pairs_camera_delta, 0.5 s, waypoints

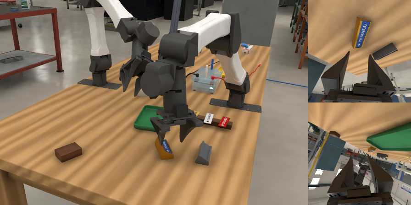R -81 -39 936, -1 85 -53, 77 35 54, 42. L 45 100 743, 6 98 21, 96 -11 26, 54. Camera 454, 4 -91 -41

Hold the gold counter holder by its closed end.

R: position x=+0 y=+0 z=+0 | L: position x=-5 y=+12 z=+8 rotation rx=-1.0 ry=+1.3 rz=+1.0 grip=+1
